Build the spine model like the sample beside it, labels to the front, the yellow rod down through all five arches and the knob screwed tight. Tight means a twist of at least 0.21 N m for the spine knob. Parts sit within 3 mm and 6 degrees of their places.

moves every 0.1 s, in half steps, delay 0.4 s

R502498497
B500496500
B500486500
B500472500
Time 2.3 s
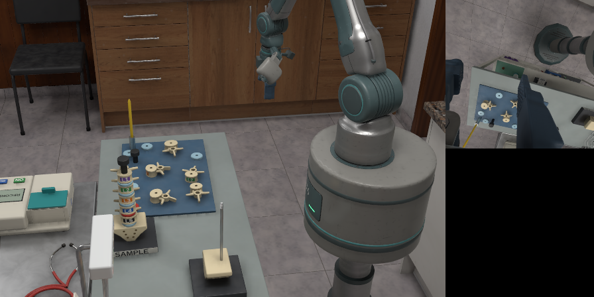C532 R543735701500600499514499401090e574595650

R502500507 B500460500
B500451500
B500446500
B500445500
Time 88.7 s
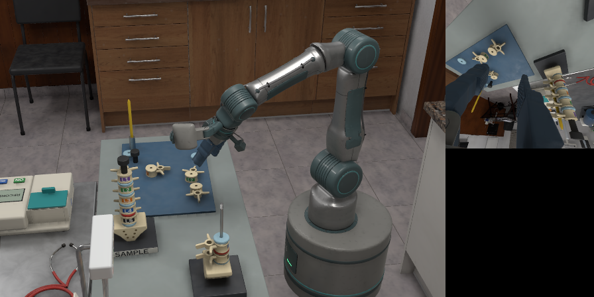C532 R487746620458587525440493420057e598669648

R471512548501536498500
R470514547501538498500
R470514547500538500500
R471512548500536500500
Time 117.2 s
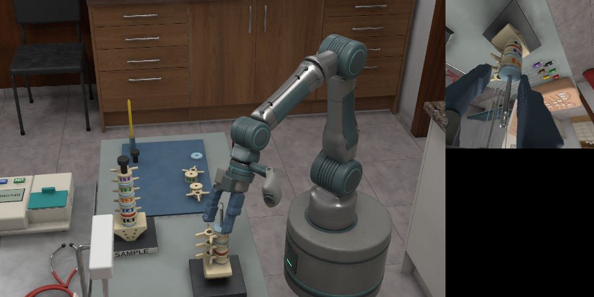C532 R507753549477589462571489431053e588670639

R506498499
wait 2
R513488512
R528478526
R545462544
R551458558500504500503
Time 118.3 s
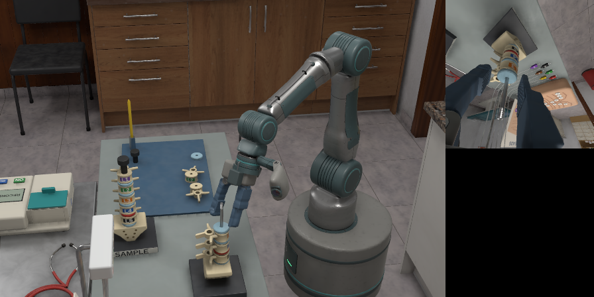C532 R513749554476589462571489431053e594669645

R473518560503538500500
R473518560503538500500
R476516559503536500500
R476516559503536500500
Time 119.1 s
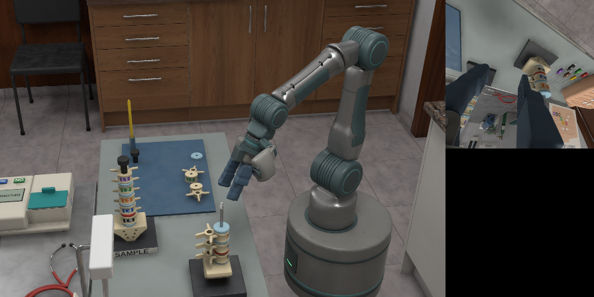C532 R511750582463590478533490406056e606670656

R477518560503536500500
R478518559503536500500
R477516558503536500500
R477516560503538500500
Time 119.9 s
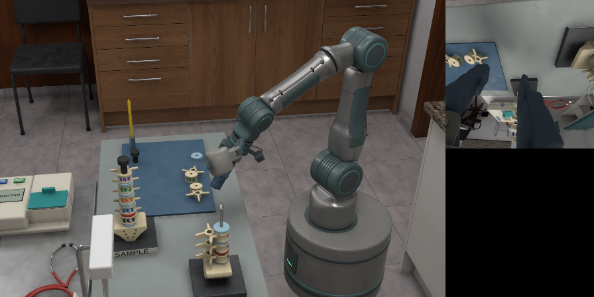C532 R500758608460591503478493403056e604670652

R478516559504536498500
R480516557501536498500
R480516557501536498500
R478516559501536498500
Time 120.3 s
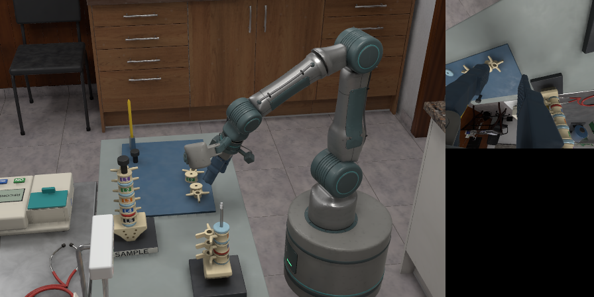C532 R495762621463592514451494413056e600669649

R478516559501536498500
R480516557501538498500
R481516556501536498500
R478516556503536500500
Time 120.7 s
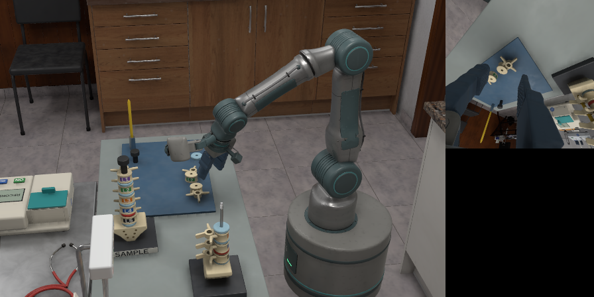C532 R490766633470592524429496430056e592669646

R480516557500536500500
R480516557500536500500
R480516557501536498500
R481518556501536498500
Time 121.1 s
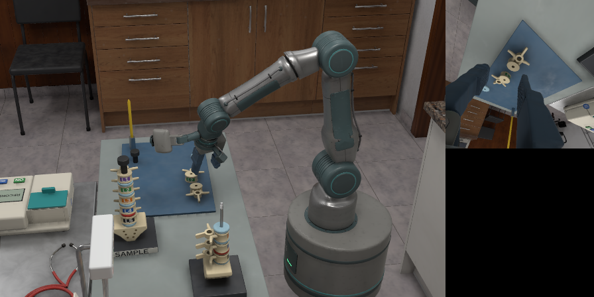C532 R485770646480593531412497452056e582670644

R481520556500536500500
R480524553500536500500
R481530548500532500500
R485534544500528500500
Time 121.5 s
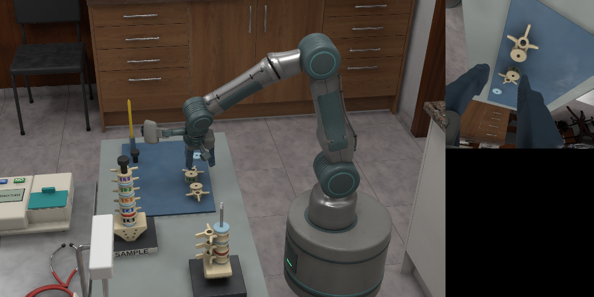C532 R480775658491593535402499479056e571672644

R491534528500518500500
R495532514500510500500
R501520506
hold
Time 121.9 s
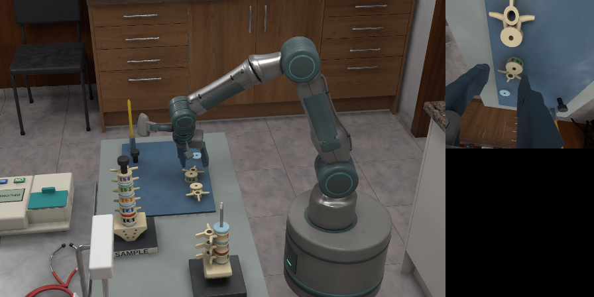C532 R475781670502593536400500506056e559676647

hold
R501496498
hold
hold
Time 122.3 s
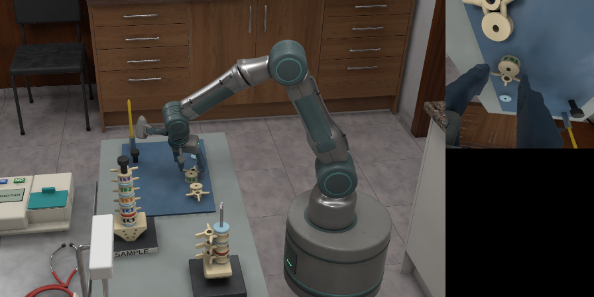C532 R473788675506593535401500516056e552679648

R501498498
R501498496
hold
hold
hold
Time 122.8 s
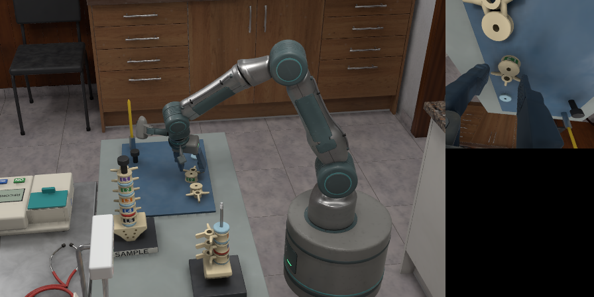C532 R474788675505593535401500515056e552679648

R504518498
R504536498
R504536498
R504522498
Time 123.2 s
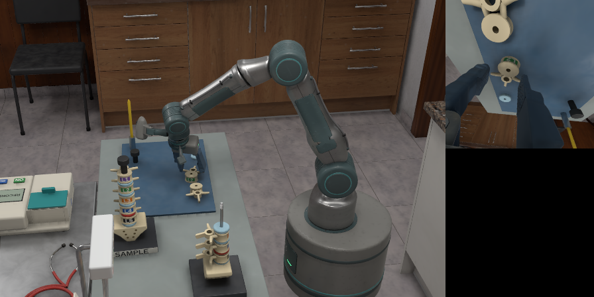C532 R473788674505593535401500515056e552679648

R504510498
hold
R502498501
R502498501500502500481
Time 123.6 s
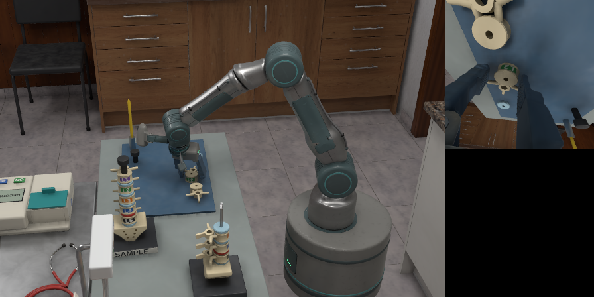C532 R474794674506593535401500515056e550680648

hold
hold
hold
hold
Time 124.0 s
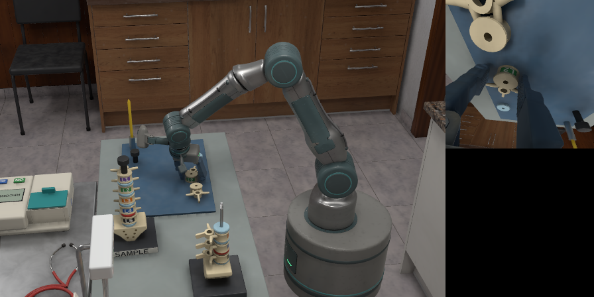C532 R474795674506593535401500516056e549680648

hold
R502480497500498500490
R504460491500496500500
R508444476500490500500
R513436460500482500500
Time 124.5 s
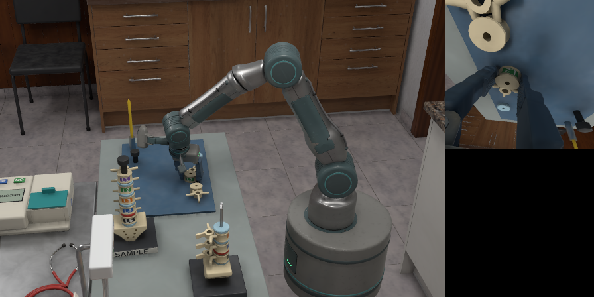C532 R474795674506593535401500516043e549680648

R517434440500474500500
R520436427500468500500
R520440423500464500500
R522444421500464500500
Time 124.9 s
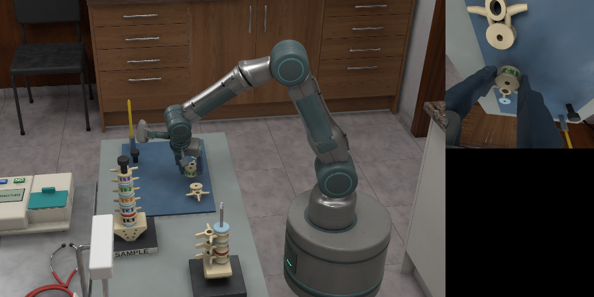C532 R475787670504593535401500510043e553678647

R522444421498464499500
R520444420498464499500
R520444420498464499500
R522446421500464500500
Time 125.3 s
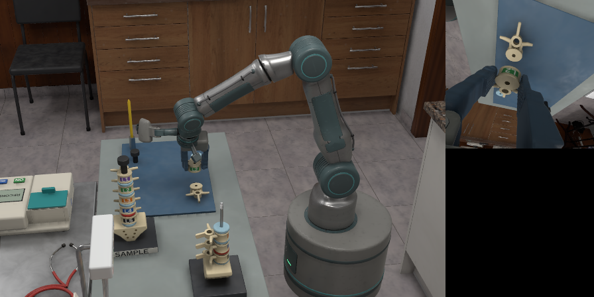C532 R478773655494593536401500485043e567673643

R520446420500464500500
R521448418498464499500
R521448418498464499500
R521448418498464499500
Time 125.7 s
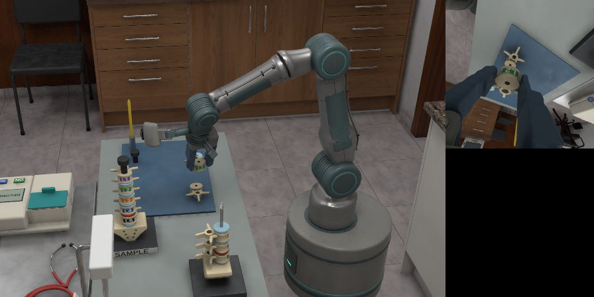C532 R483761637485593533409500458043e578671642

R522450417498464499500
R522452417498464499500
R524454415498464499500
R522454414498464499500
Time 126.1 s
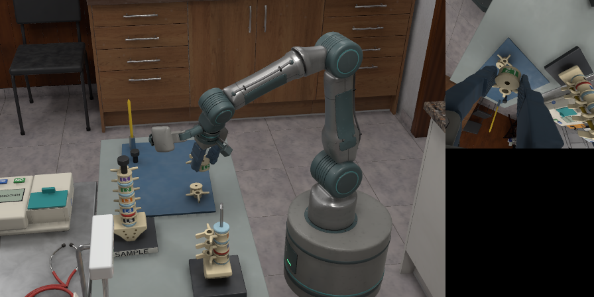C532 R487750619476593528424500435043e585670642

R522454414498464499500
R522456414498464499500
R523458412499464502500
R523460412499464502500
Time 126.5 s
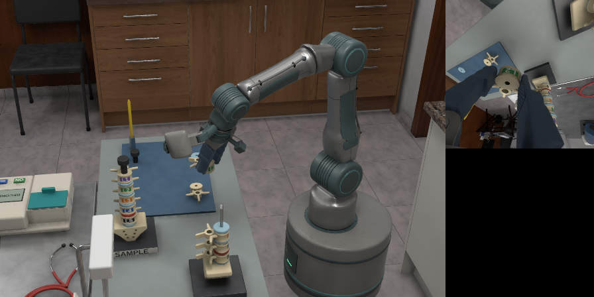C532 R492740601470593521445501417043e588670642

R525460414498464499500
R525460414498464499500
R523460412498464499500
R524460415498466499500
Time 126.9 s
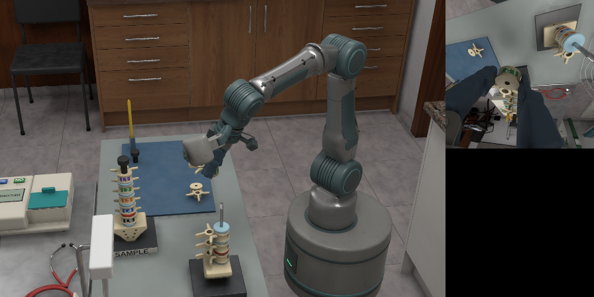C532 R496731581465593512469501405043e588670640

R521470426498470499500
R517480440497474500500
R513498462499482502500
R508510479499490502500
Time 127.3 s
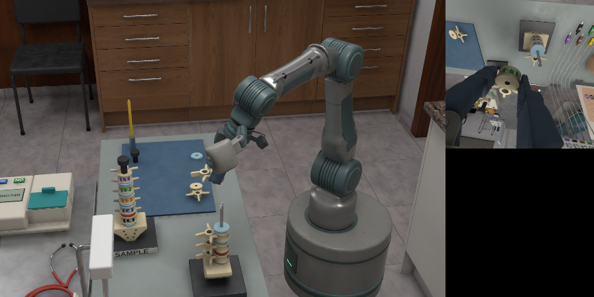C532 R501723562464593502496501400043e585671635

R504510491
R503502500
hold
hold
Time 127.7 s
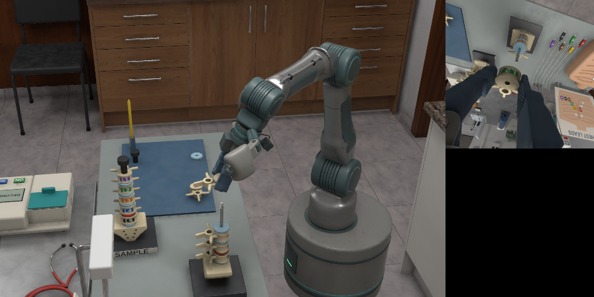C532 R504721550464593496513501401043e583672630

hold
hold
R501496506
hold
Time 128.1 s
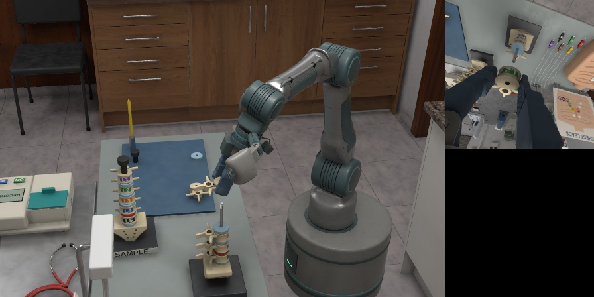C532 R505722549464593495514500401043e583672629

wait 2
R503512502
R503526502
R505532504
R504528501
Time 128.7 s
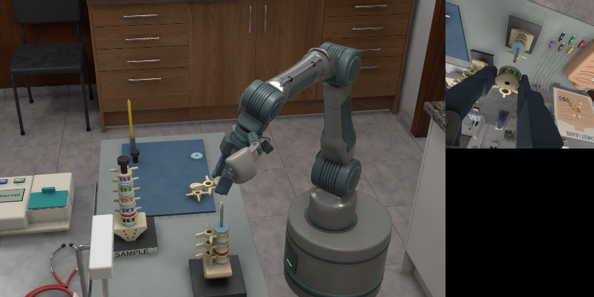C532 R505722549464593495514500401043e583672630

R503522502
R503516502
R502506504
hold
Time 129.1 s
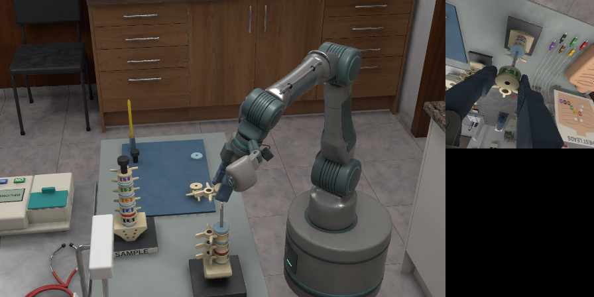C532 R505728549464593495514500401043e583671630

hold
R502504501
R502512501
R502518501
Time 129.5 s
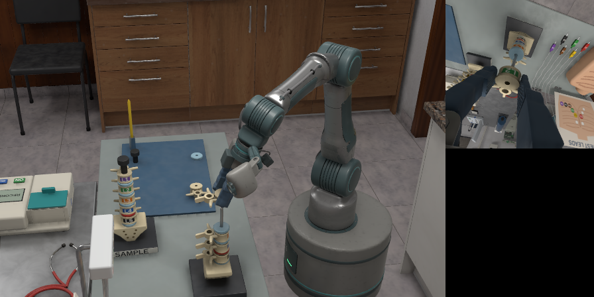C532 R505731549464593495514500401043e583671630

R502522501500498500500
R503538502
R502552504
R502556504
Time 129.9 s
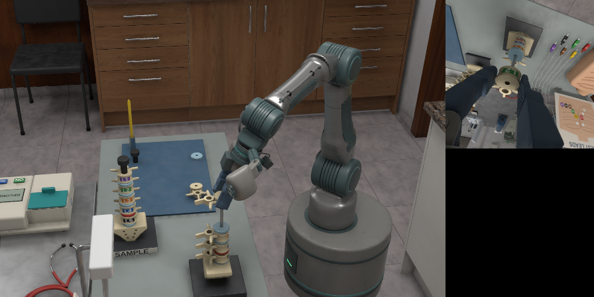C532 R505733549464593495514500401043e583671630

R503550502
R503536502
R502522501
R500508503
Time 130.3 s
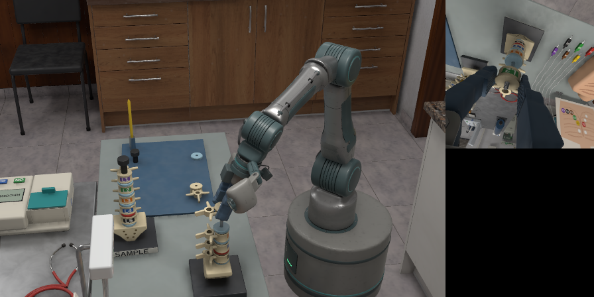C532 R505743549464593495515500401043e583671630

R502502504
R503498502
hold
hold
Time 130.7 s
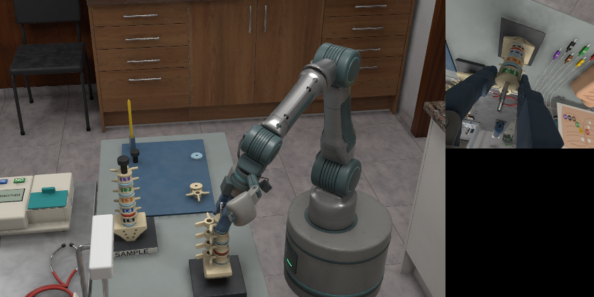C532 R505751549464593495515500401043e582672629

hold
R502498501498500499512
hold
hold
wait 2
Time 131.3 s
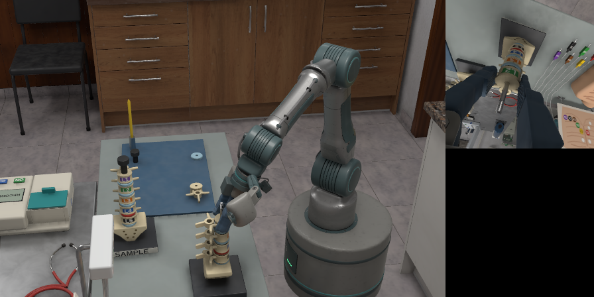C532 R505751549464593495515501401043e582672629

R503496500
R504498495
hold
hold
hold
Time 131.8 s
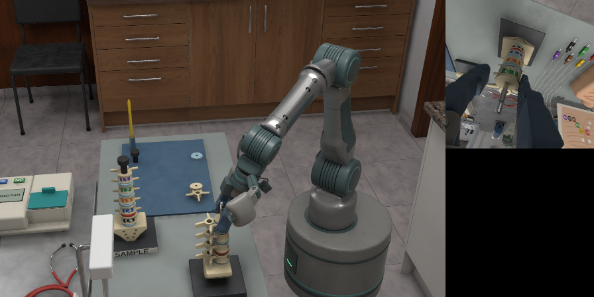C532 R505751549465593495515500401055e582672629

R508478503
R515458504
R524432505
R531414506
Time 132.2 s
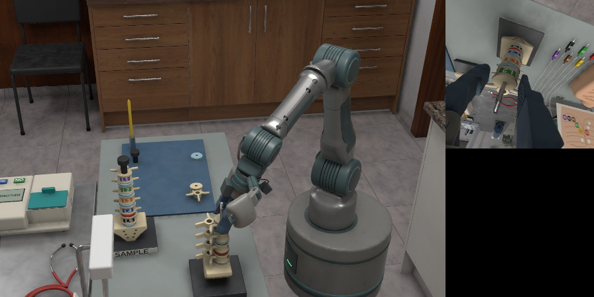C532 R505751548465593495515500401055e582672628

R535402506
R533402512
R521428538500504500500
R507460568500508500500
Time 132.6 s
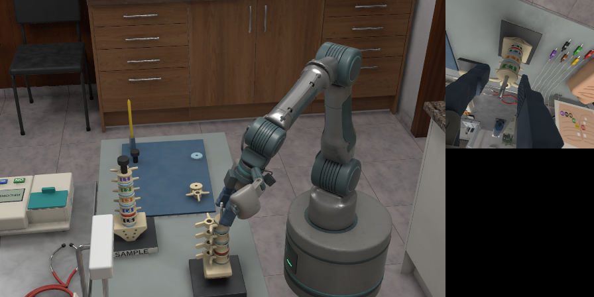C532 R508743549465593495515500401055e584671631

R491498588498510499500
R481526596498510499500
R476538599497512500500
R477538600499512502500
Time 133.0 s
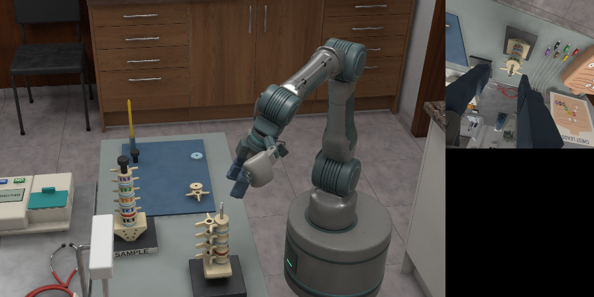C532 R514724552464593495514500401055e588670636

R477536600500512500500
R476536599500512500500
R476538599500512500500
R477538600499512502500
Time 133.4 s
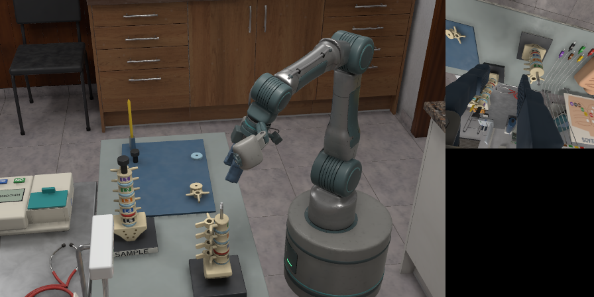C532 R510728572465593496506498400055e595669647

R476538599499514502500
R476538599502514501500
R476538599502512501500
R477538598499512502500
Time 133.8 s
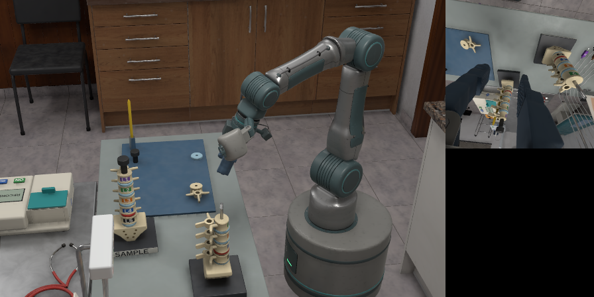C532 R505736594465594498497496400055e603670653

R476536599499512502500
R476536599502512501500
R476538599502512501500
R476538599502512501500
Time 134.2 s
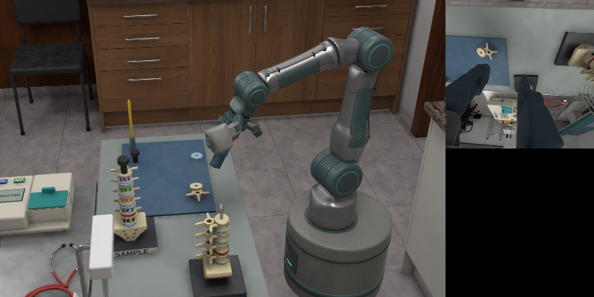C532 R500745615464593499488495401055e609671653

R476538599500512500500
R474538598499514502500
R476538599502514501500
R476538599502512501500
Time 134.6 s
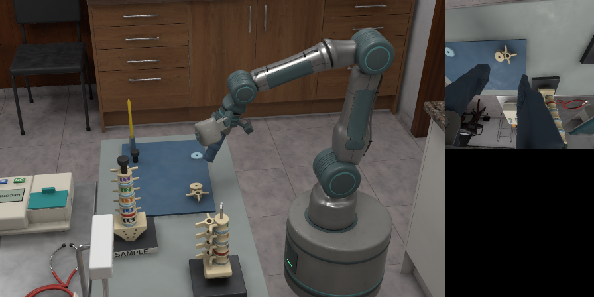C532 R494754636464593501479493402055e609670649

R476538599500512500500
R476538599500512500500
R474538601500512503500
R474538598500512503500
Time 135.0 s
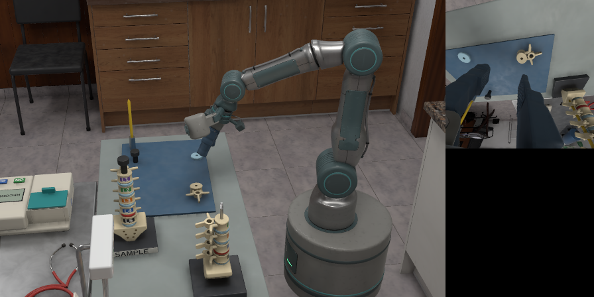C532 R489762658464593503470491405055e601670646

R475542596502512501500
R477544590502512501500
R480544573502510501500
R485542554502508501500
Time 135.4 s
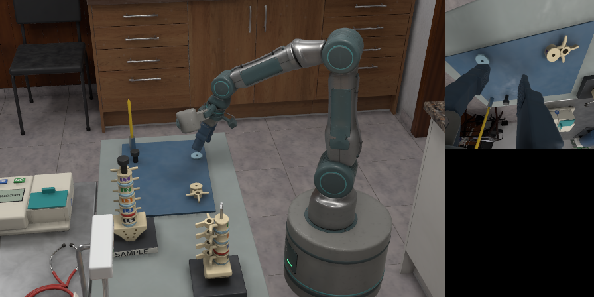C532 R483771680464593504462490408055e588670649

R492540531
R498534516
R501520506
hold
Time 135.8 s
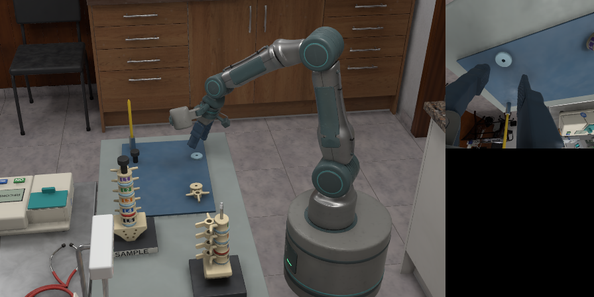C532 R479781699464593507455489412055e575672657

hold
hold
hold
hold
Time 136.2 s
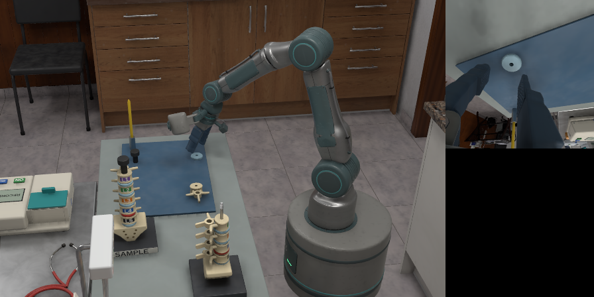C532 R477789704464593508453489412055e569674661

R501496496
hold
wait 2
R505518496
R506536495
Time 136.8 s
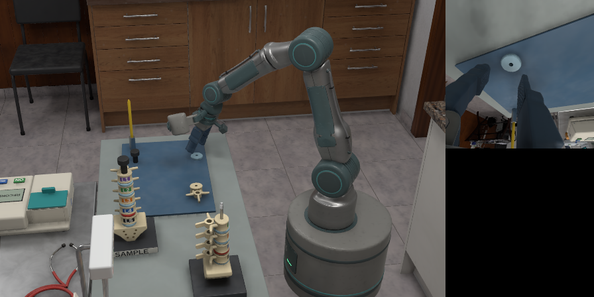C532 R477788703463593508453489412055e569674661

R502534497
R503522500
R503508500
R503500500
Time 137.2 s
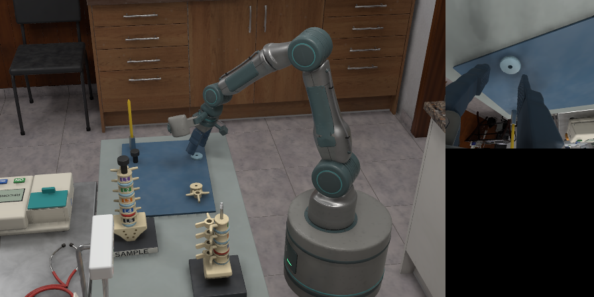C532 R477791703464593508453489412055e569674661

hold
R501498498500500500480
hold
hold
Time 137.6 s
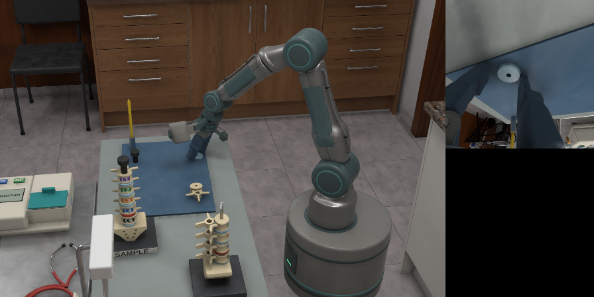C532 R478796703463593508453489412055e566675663

hold
hold
hold
R504498498500500500492
hold
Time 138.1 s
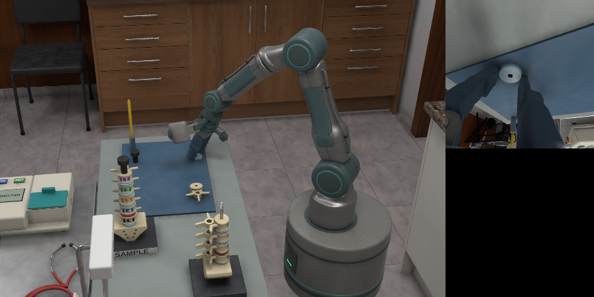C532 R477796703464593508453489412040e566675663

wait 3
R502480497
R503462490
R507444470500494500500
R511438448500488500500
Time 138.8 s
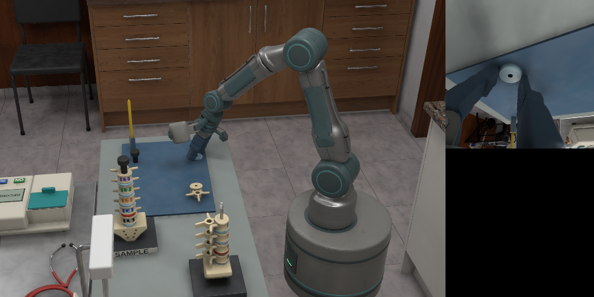C532 R478796703464593508453489412040e566675663

R516442425499482502500
R520448410500478500500
R519452404498476499500
R519454402498476499500
